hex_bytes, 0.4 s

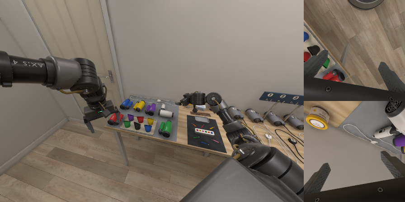R 247 470 678, -19 57 80, -84 33 -44, 110. L -224 384 334, 0 100 0, -86 0 -50, 110. Camera 643, 0 58 81, 100 0 0

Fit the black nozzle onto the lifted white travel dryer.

843A229B291699BA230008007FF800800800800000
